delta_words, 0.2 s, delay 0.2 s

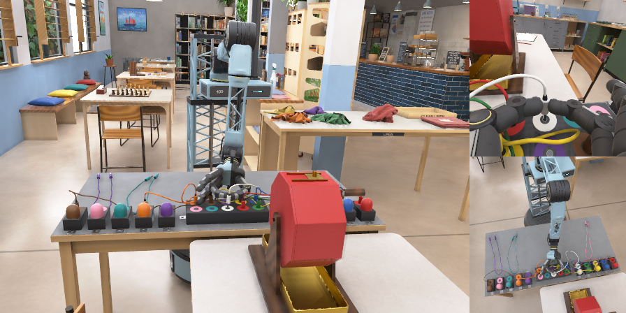R -3 525 1176, -4 27 -96, -100 -4 3, 5, tips 0 -19 159, 30 98 175, 0 10 160, -30 98 174. Base. Camera 614, 1 31 95, 100 -4 0

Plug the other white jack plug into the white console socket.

R down 8 away 1 tipaway 0 close 5t500525483i500498501m500465471r500498501 B500500500
